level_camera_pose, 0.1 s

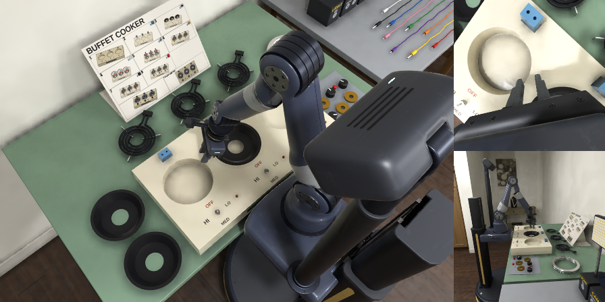R -74 1009 564, -33 94 -7, -18 1 98, 26. Base. Camera 1118, 0 87 50, 100 0 0
R481752391467594493482501598026 B500500500

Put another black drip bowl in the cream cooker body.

R467752383473596495482500598026
